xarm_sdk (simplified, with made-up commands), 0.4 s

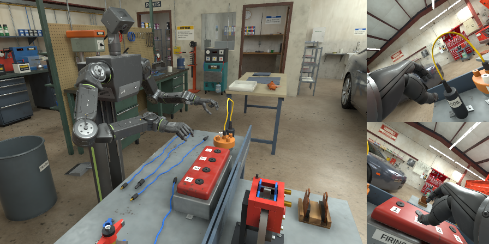R 526 -129 203, 62 21 -76, 78 -11 61, 21, tips 12 16 105, 13 63 105, 6 36 62, -8 34 55, -18 33 50. L 521 310 201, 65 -14 -75, -76 -19 -63, 37, tips 13 -15 105, 20 -64 106, 5 -65 105, -8 -34 56, -18 -33 50. Base. Camera 894 -1053 647, -37 86 -35, 92 39 -2
right.set_servo_cartesian([525.6, -129.4, 202.6, 141.1, -13.5, 92.9])
right.set_gripper_position(223)
right.move_thumb(12.5, 15.9, 104.8)
right.move_index(12.6, 62.7, 105.3)
right.move_middle(5.7, 36.4, 62.0)
right.move_ring(-8.2, 33.7, 55.4)
right.move_little(-17.6, 33.0, 49.7)
left.set_servo_cartesian([521.2, 310.3, 201.3, -140.0, -13.3, -86.7])
left.set_gripper_position(395)
left.move_thumb(12.7, -14.5, 104.7)
left.move_index(19.7, -63.9, 105.5)
left.move_middle(5.0, -65.4, 105.3)
left.move_ring(-7.9, -34.1, 55.5)
left.move_little(-17.7, -32.9, 49.9)
base.move(0.0, 0.0, 0.0)

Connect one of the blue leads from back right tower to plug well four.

right.set_servo_cartesian([455.0, -241.3, 173.8, 132.1, 0.5, 86.9])
right.move_thumb(12.4, 15.2, 104.5)
right.move_index(12.5, 63.4, 105.2)
right.move_middle(5.6, 36.5, 61.9)
right.move_ring(-8.2, 34.1, 54.9)
right.move_little(-17.4, 32.9, 49.8)
left.set_servo_cartesian([484.8, 287.0, 165.4, -133.3, 4.3, -89.9])
left.set_gripper_position(383)
left.move_thumb(12.7, -15.0, 104.6)
left.move_index(19.8, -63.4, 105.5)
left.move_middle(5.0, -65.2, 105.4)
left.move_ring(-7.9, -34.1, 55.7)
left.move_little(-17.3, -32.9, 49.3)
